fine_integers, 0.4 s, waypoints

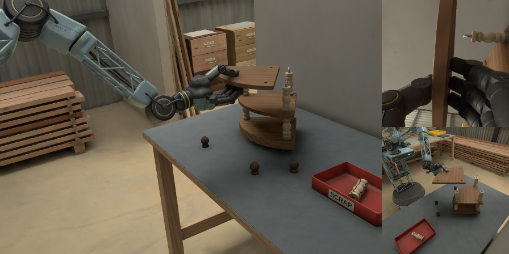R 1021 -25 296, 99 -11 11, 11 -1 -99, 9, tips 0 -19 175, 30 13 178, 0 13 178, -30 13 178. Base. Camera 208 -1014 684, 49 78 -39, 82 -57 -10
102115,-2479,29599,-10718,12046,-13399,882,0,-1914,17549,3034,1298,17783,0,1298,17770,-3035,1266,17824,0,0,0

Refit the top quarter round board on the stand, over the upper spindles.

115728,2245,29737,-10744,11996,-13343,0,0,210,16569,3034,104,17332,0,144,17292,-3034,-79,17312,3,0,0
